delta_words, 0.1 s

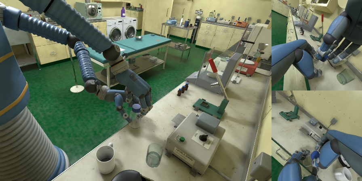R 40 513 610, 0 100 1, 86 0 -51, 52, tips 26 35 198, 37 113 200, 7 114 200, -22 115 194. L 35 591 617, 53 47 -70, -80 0 -60, 61, tips 25 -31 198, 37 -117 199, 7 -119 200, -22 -113 193. Camera 1541, 4 56 83, 100 -6 0

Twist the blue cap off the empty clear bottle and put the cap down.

R left 3 down 2 away 4 tipnear 1 cw 16 close 1t500500500i500500500m500501500r500500500 L down 1 near 2 ccw 6 close 15t500474495i500515497m500510498r500502500
